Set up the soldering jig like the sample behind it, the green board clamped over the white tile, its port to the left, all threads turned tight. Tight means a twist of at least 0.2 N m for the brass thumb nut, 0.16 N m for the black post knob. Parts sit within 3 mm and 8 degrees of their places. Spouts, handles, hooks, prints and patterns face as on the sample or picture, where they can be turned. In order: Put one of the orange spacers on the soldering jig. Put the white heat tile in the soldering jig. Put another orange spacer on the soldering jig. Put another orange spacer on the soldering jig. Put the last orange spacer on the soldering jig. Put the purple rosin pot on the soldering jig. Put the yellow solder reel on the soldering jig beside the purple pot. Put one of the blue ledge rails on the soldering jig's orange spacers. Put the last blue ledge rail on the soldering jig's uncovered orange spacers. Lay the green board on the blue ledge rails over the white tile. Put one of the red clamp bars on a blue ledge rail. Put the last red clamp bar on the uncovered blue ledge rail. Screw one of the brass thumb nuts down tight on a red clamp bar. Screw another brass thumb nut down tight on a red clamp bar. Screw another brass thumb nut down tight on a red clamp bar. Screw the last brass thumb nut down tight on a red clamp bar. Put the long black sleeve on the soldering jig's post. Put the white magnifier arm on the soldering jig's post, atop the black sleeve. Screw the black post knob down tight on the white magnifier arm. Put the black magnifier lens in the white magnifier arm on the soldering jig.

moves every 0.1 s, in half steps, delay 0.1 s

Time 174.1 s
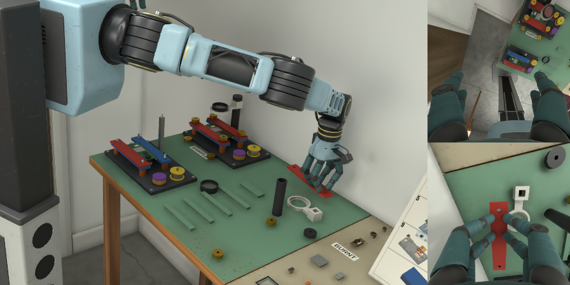C527 R581673547501600499411501455013t519486631i519515631m481515631r481486631e542587489 L442581611500600500586500449112t519566631i519434631m481434631r481566631e367539616

R348432548500492503500
R346434547500492503500
R348434548500492503500e504486508
R348436548499492502500
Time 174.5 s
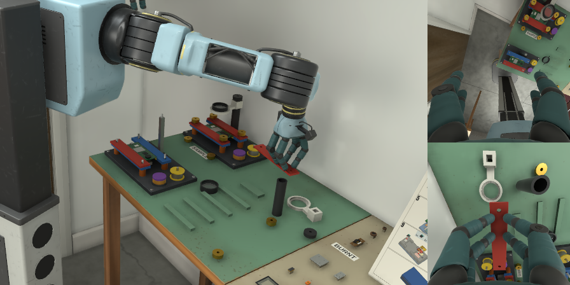C527 R558663555501600500412501452013t519486631i519515631m481515631r481486631e542583484 L443581612500600500586500449112t519566631i519434631m481434631r481566631e367539616

R346438547499490502500
R345440548499490502500
R345442548500490503500
R345448548500492503500
